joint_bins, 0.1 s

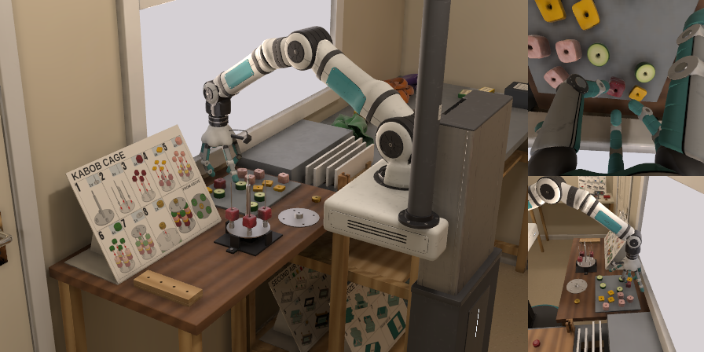R joints 12 57 67 0 56 -54, 722 -136 932, 0 0 -100, 74 67 0, 42, tips 0 -29 147, 112 -36 130, 17 23 147, -17 23 147, -113 -37 129. Torso joints 754. Base. Camera -640 1687 1918, 50 -76 -41, -84 -55 0

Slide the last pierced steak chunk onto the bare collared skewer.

128 131 127 128 126 128 71 128 128 128 128 128 128 128 128 128 128 128 128 128 128 128 128 128 128 128
